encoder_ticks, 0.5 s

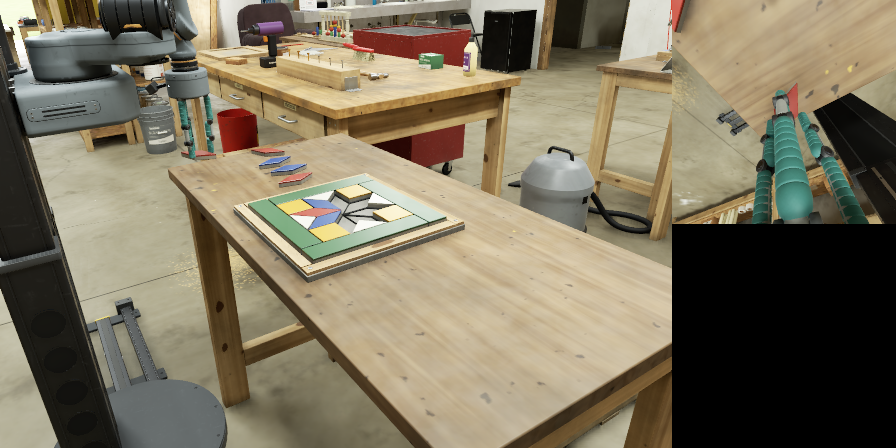R joints 42 -107 46 120 -4 15 48, 315 190 68, 0 1 -100, 23 -97 -1, 47. Torso joints 880. Base. Camera -8 -1116 451, 44 79 -43, 87 -50 -4
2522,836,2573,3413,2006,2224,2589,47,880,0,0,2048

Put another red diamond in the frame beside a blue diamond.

2673,929,2534,3505,2031,2167,2549,43,880,0,0,2048
